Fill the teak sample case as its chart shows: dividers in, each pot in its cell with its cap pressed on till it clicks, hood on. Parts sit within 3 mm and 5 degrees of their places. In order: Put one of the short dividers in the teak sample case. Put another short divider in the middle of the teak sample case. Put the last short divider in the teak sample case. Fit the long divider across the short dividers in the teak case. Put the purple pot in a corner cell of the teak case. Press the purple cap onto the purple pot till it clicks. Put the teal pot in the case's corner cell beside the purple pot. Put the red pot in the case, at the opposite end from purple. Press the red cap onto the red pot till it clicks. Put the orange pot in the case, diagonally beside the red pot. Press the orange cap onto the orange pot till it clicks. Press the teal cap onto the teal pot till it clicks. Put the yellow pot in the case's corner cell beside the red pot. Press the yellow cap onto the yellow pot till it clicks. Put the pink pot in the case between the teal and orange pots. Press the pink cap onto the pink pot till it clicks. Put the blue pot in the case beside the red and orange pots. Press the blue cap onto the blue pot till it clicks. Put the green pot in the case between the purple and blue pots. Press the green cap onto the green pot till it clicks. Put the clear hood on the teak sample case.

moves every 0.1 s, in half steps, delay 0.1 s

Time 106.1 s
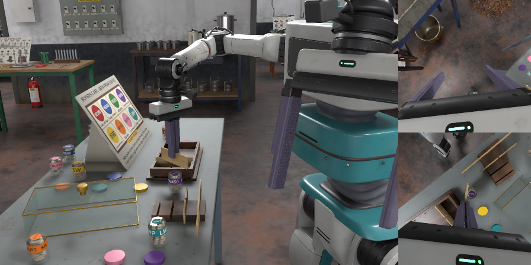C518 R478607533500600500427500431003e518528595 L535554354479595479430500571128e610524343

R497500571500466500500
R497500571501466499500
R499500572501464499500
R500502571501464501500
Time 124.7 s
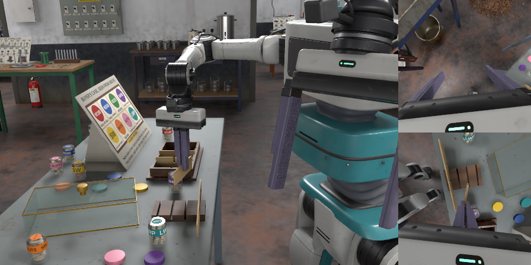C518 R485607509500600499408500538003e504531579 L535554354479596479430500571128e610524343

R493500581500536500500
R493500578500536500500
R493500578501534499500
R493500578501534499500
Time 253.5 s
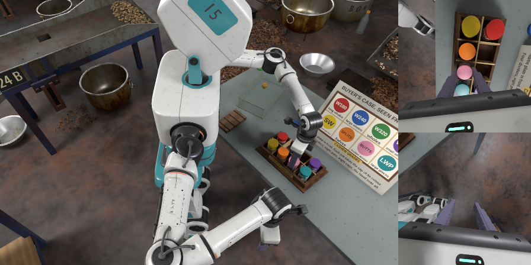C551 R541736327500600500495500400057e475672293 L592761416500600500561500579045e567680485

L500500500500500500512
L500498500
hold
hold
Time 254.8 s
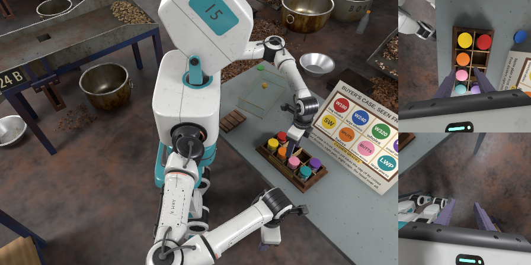C551 R542736327500600500495500400057e475672293 L588749426502600498564500577057e567674496

L463446585496510496500e472462602
L461448587496510496500
L461448587496510496500
L461448587498510498500
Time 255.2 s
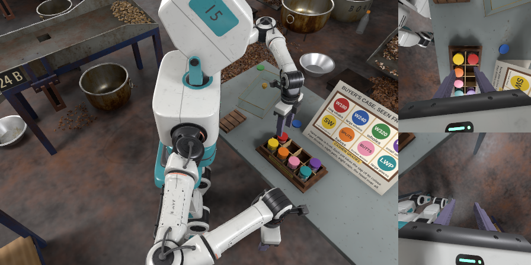C551 R542736327500600500495500400057e475672293 L580737444507600493570500572057e561666519

L461448585498512498500
L461450585496512496500
L461450587496510496500
L461448587496510498500
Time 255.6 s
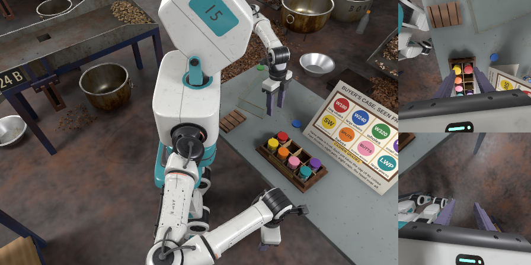C551 R542736327500600500495500400057e475672293 L571726463510599489575500566057e548664540

L461448587496512498500
L461448587496512496500
L461448587496510498500
L461448585496510498500
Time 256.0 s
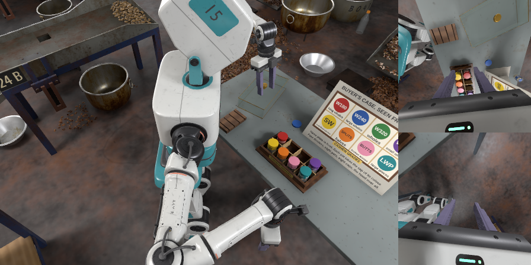C551 R542736327500600500495500400057e475672293 L563714482512598484580500559057e527665557

L461448585496512498500
L461450587496512498500
L461448587496510498500
L461448585496510498500
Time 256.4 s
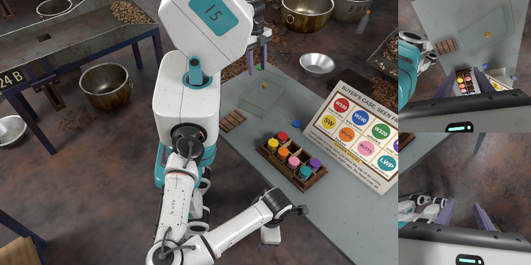C551 R542736327500600500495500400057e475672293 L554703500513597479585500553057e505670566

L462450581496510498500
L466456575496510498500
L474466558496508498500
L483478537
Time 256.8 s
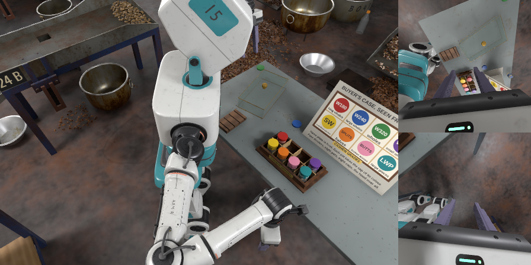C551 R542736327500600500495500400057e475672293 L546693517514596474589500547057e490675568

L491488519500502502500
hold
hold
hold
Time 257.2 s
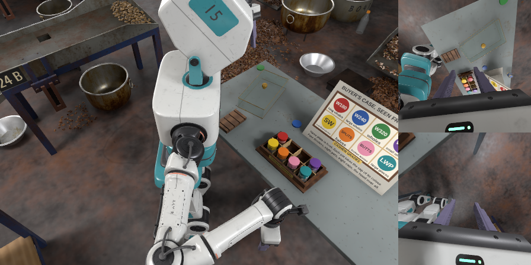C551 R542736327500600500495500400057e475672293 L545691520513595473589500545057e488676568

hold
B496500495
B490500486
B482500475
R496500498 B475501464
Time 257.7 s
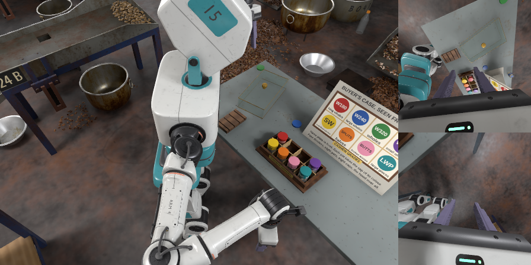C551 R538736326499600500493500400057e471673293 L545691519512595473590501544057e489676568

L500500498 B468502455
B462502447
R498498500 B458502440
L498498500 B454503433
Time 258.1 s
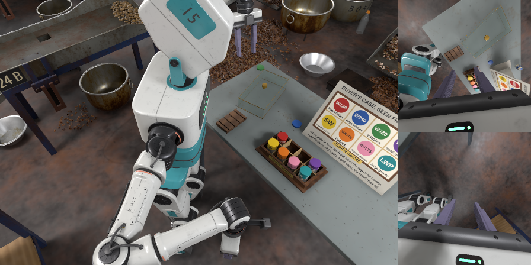C551 R511736320500600500480500402057e439672296 L543691510509595472595501531057e494676566

R498500500 B450503428
B446503425
B445504422
L500500500 B444505420
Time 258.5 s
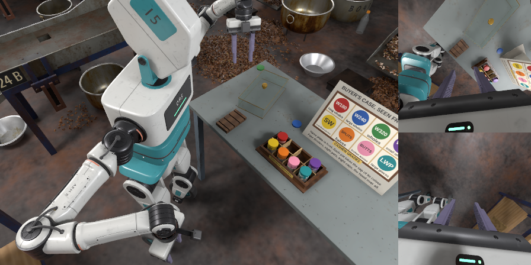C551 R464736318500600500459500409057e389672310 L537691497502596470599501510057e501676562

B445504421
B446504423
B448504426
B451503430
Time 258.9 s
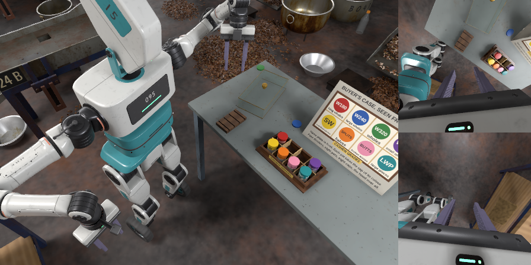C551 R413736328500600500439500421057e339672338 L527691484495595471599501486057e508676556

B456502436
B460502443
R502500498 B465502451
B472501459
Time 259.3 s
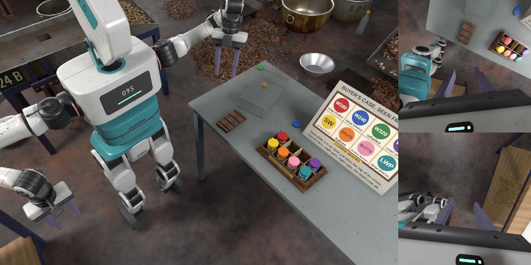C551 R374736345500600500424500435057e304672370 L517691476490596472594500467057e512676550

L502500502 B479501469
R504500498 B486500479
B492500489
L500500500 B499500497
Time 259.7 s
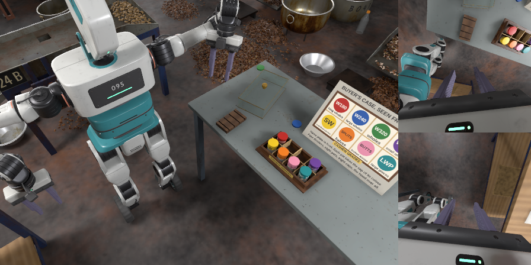C551 R357736356500600500418500443057e289672388 L511691473487595473591500458057e514676547

R502502498 B505500501
L502502500 B510500501
B514500500
B519500499
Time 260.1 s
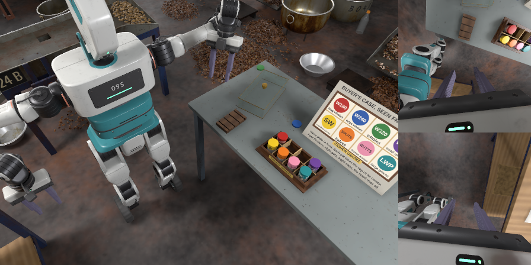C551 R357736356500600500418500443057e289672387 L512691472487595473590500457057e515676545

B523500499
B528500500
B532500500
B536500500
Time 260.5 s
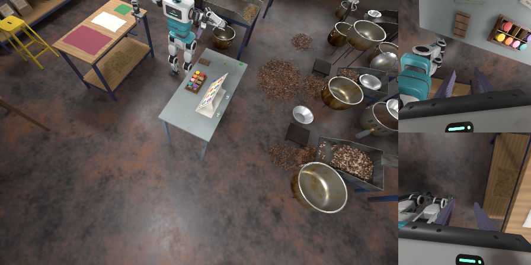C566 R338867762500600500412500548057e336804837 L512823676470595499503500400057e579808707

B540500500
R500500500 B544500500
B548500499
B552500499
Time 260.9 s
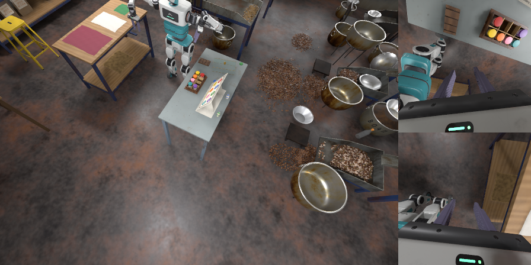C566 R331867749500600500412500548057e328804821 L505823663470595499503500400057e571808692

B555500500
B558500500
B561500500
B564500500
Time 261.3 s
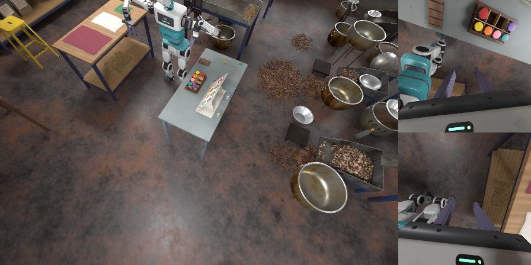C566 R320867729500600500412500548057e316804801 L493823642470595500502500400057e559808670

B566500500
B568500499
B569500499
B571500500
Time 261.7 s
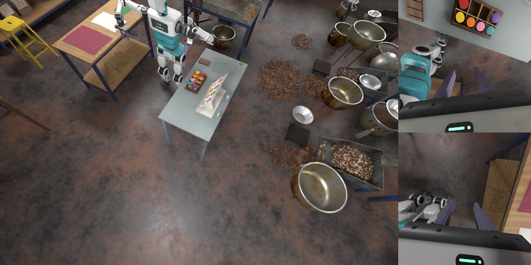C566 R307867704500600500412500548057e303804775 L480823617470595500502500400057e545808645

B573500500
B574500500
B574500500
B574500500
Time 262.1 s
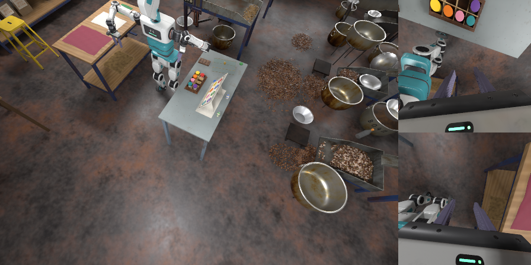C566 R290867673500600500412500548057e287804747 L463823586470595500502500400057e530808617

B575500499
B575500499
B574500500
B573500500
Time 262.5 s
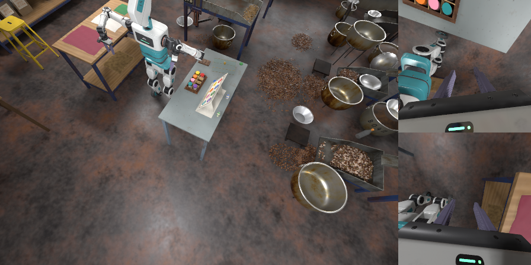C566 R274867644500600500412500548057e272804719 L447823557470595500502500400057e514808588

B572500499
B571500499
B569500500
B567500500
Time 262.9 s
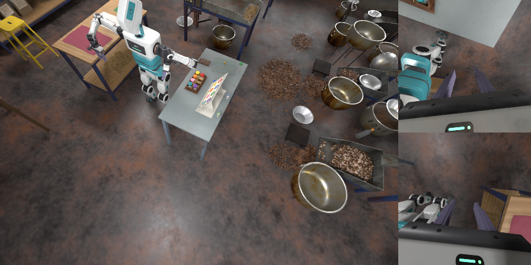C566 R261867620500600500412500548057e257804691 L433823533470595500502500400057e499808560

B565500500
B562500500
B559500500
B557500499
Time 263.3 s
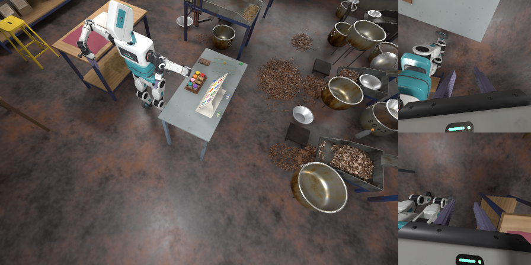C566 R245868591500600500412500548057e243804666 L418823504470595500502500400057e485808535

B554500499
B550500500
B546500500
B543500500
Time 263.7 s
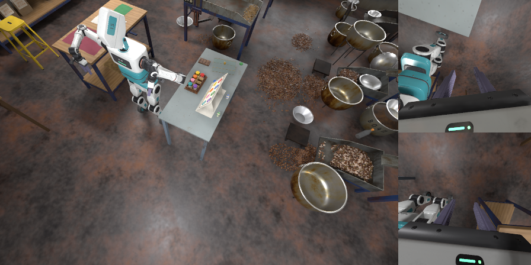C566 R233868570500600500412500548057e232804645 L406823483470595500502501400057e474808514

B539500500
B535500500
B530500500
B526500500
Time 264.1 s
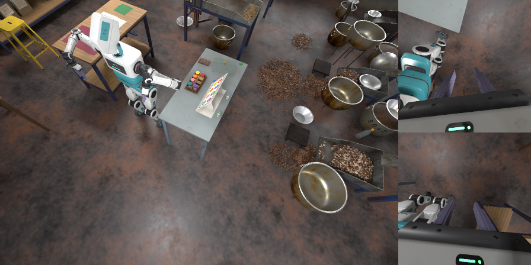C566 R225868555500600500413500548057e223804630 L398823468470595500502501400057e465808498

B521500500
B517500500
B512500500
B507500500
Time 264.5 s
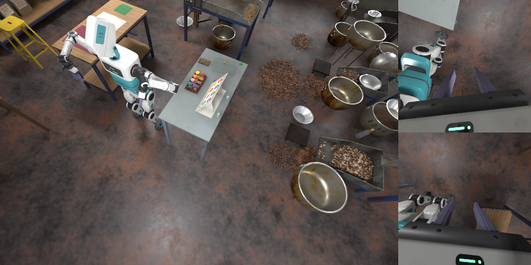C566 R221868547500600500413500548057e219804621 L393823460470595500502501400057e461808490

hold
hold
hold
hold
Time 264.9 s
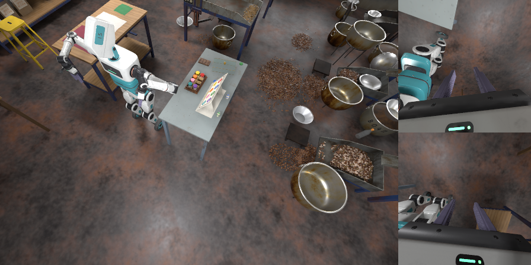C566 R220867545500600500413500548057e218804620 L392823458470595500502500400057e460808488

hold
hold
B503500503
B507500506
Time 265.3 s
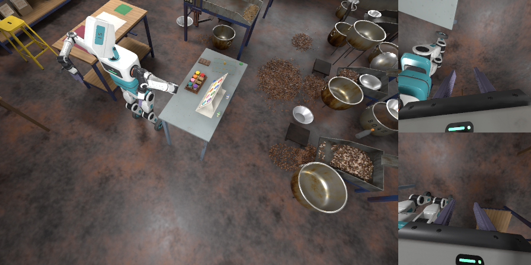C566 R220868545500600500412500548057e218804620 L392823458470595500502500400057e460808488

B512500509
B515500512
B519500515
B522500518
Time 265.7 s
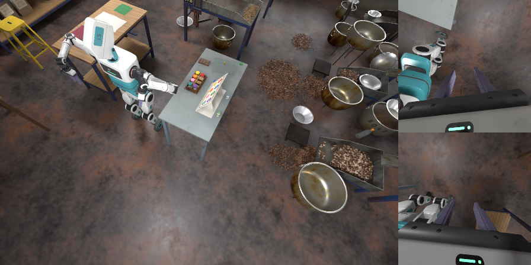C566 R218867539500600500412500547057e214804613 L393823456470595499504500400057e459808487

B526501521
B529501524
R501500498 B533501527
B536501529
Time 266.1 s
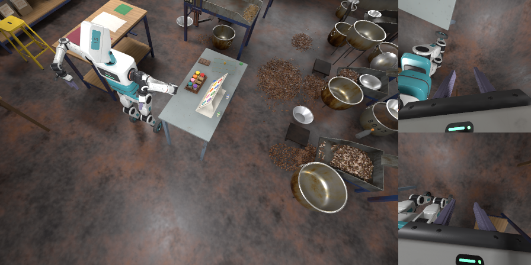C566 R215867520500600500409500540057e206804595 L394823449470595497511500401057e459808485

L500500500 B540501532
B543501535
B545502537
B548502539
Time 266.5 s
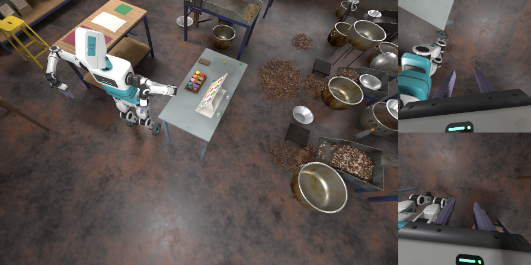C566 R212867493500600500405500531057e196804566 L397823439471595494520500402057e458808481

B551502542
R501500498 B554502545
B557502546
B560503548
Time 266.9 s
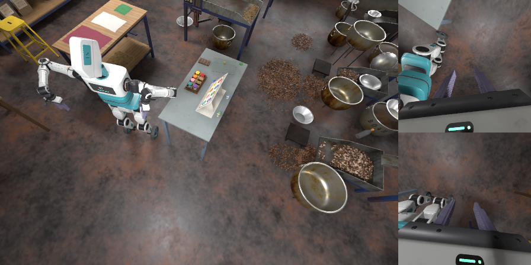C566 R212868456500600500402500519057e187804527 L403823427472595490533500405057e458808477

B562503550
R501500498 B563503552
B565503554
L502500501 B567503555
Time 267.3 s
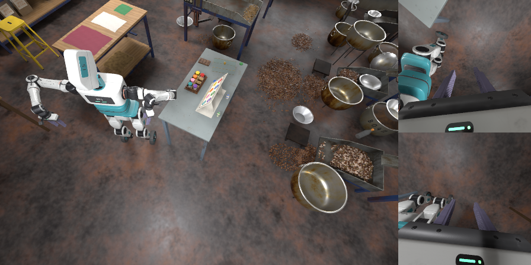C566 R218867413500600500400500504057e183804479 L411823413473595486547500411057e458808471

B569504556
B571504557
B572504559
B573504560
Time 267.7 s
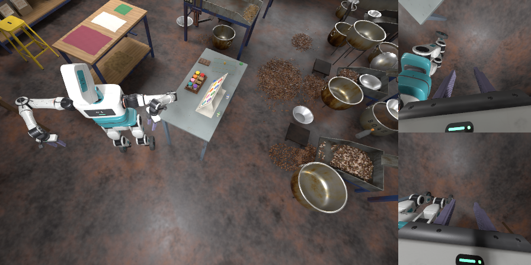C566 R233868366500600500401500487057e187804425 L424823400476595482561500421057e460808464

B574504560
B574504560
B575504561
B575504562
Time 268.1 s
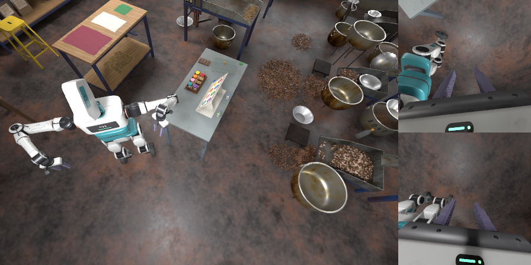C566 R258868320500600501405500469057e201804369 L439823387480595478574500433057e462808458

B576504562
B576504561
B575504561
B574505561
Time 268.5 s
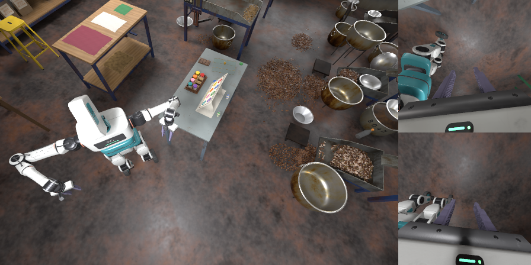C566 R291868278500600501413500452057e227804315 L456823378484595475586500448057e466808451

B574505561
B574504560
B573503559
B571504558
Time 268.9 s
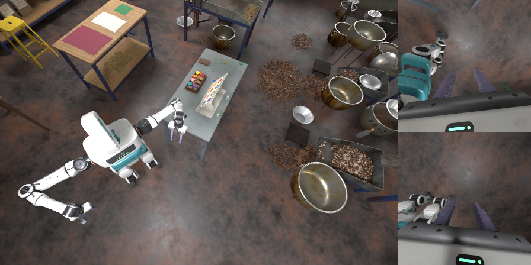C566 R332867243500600501423500436057e261804268 L475823372489595472594500465057e471808446

B570504558
B569504556
B567503555
B565503553
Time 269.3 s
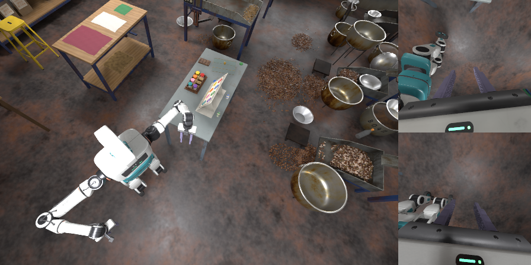C566 R370867221500600501434500425057e301804230 L492823371494595471598500480057e477808442

B563503551
B561503549
B559502548
B556502546
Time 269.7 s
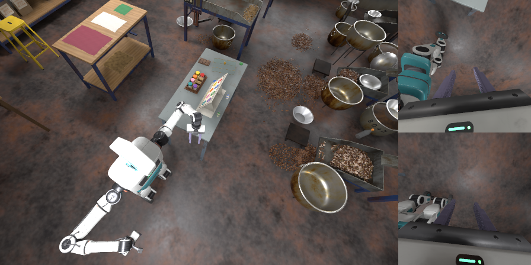C566 R417868202500600500448500414057e342804203 L511823371499595470600500498057e483808440

B553502544
B551502542
B548502539
B545502536
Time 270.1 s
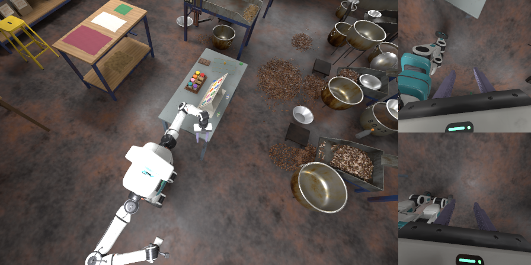C566 R455867194500600500460500408057e381804184 L525823374503595470599500512057e487808438

B542501534
B539501532
R498500499 B535501529
B532501526
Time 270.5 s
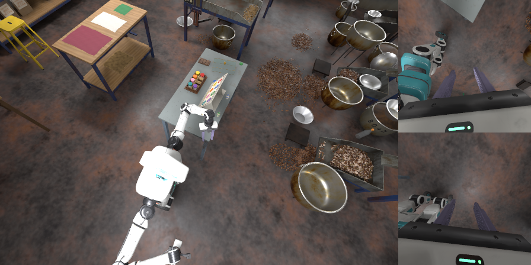C566 R485868191499600500470500405057e412804174 L535823378506595471598500522057e492808437

L498500499 B528500523
B525500520
B521500518
R498500499 L500500500 B518500515
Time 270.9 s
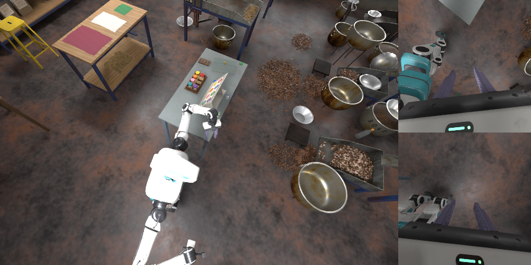C566 R506868191500600500477500403057e434804168 L542823380508595471596500529057e494808437

B514500511
B510500508
B506500505
hold
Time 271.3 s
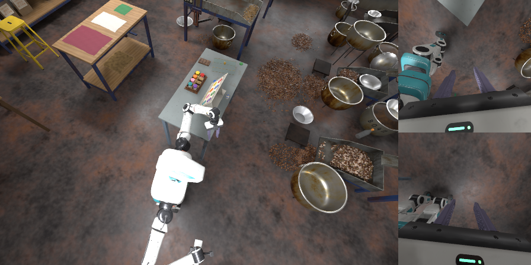C566 R516868191500600500481500402057e445804166 L546823382509595472595500532057e496808437

hold
hold
hold
hold
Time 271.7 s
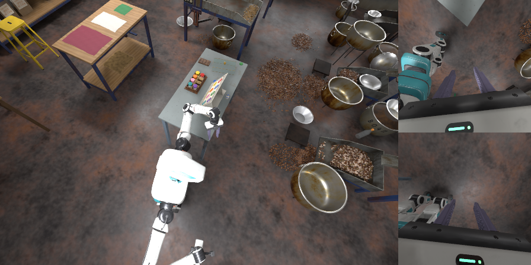C566 R517868191500600500481500402057e446804166 L546823382509595472594500533057e496808437

hold
B503500502
B507500504
B510500507
B514500510
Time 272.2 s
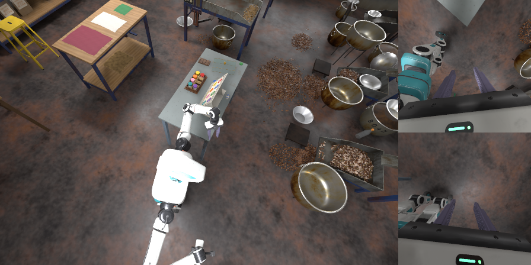C566 R518867191500600500481500402057e448804166 L546823382510595472594500533057e497808437

B517500512
B521500514
B524501516
B527501519
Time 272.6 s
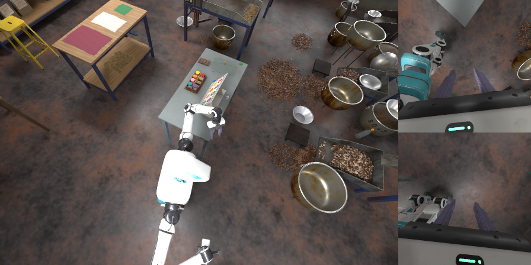C566 R530868192500600500485500401057e460804164 L551823384511595472593500537057e499808437

B530501521
B534500523
L500500500 B537500525
B540501527
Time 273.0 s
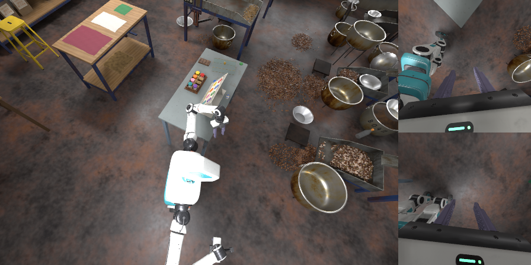C566 R549867194500600500491500400057e482804162 L559823387512595473591500542057e503808437

R502500501 B543502530
B546502532
B549501533
B552501535
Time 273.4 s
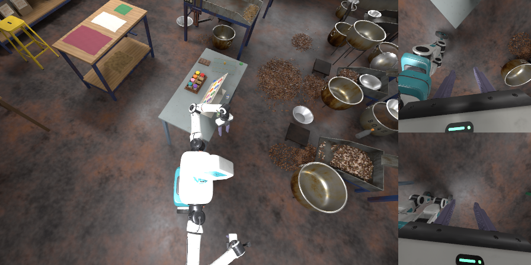C566 R574867199500600500499500400057e513804162 L568823392515595474587500549057e510808437

B554502537
B556502539
B559502540
B561502542
